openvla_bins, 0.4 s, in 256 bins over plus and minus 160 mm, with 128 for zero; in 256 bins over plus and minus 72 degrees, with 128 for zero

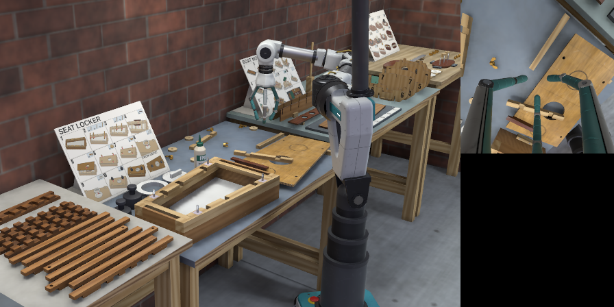R 145 -149 2582, -1 93 37, 85 20 -49, 50, tips 0 -32 200, 27 16 200, -27 16 200. Base. Camera 971, 1 -93 -37

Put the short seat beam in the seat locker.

149 159 190 128 133 130 74 128 128 128 128 128 128 128 128 128 128 128 128
